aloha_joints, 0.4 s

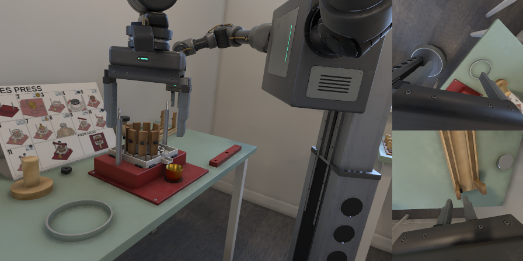R joints 102 64 -127 75 -66 12 -150, 481 -608 911, 0 0 -100, 95 -32 0, 25. L joints 128 52 -128 124 -72 15 -120, 430 370 1057, 0 0 -100, 99 -11 0, 110. Torso joints 777. Base. Camera 339 797 1174, 1 -96 -27, -100 -4 9
[2.233, 0.916, -2.237, 2.163, -1.262, 0.256, -2.098, 1.00, 1.776, 1.110, -2.214, 1.305, -1.148, 0.206, -2.610, 0.23, 0.777, 0.000, 0.000, 0.000]

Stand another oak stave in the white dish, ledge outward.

[2.233, 0.916, -2.237, 2.163, -1.262, 0.256, -2.098, 1.00, 1.671, 1.081, -2.208, 1.253, -1.057, 0.210, -2.607, 0.23, 0.777, 0.000, 0.000, 0.000]
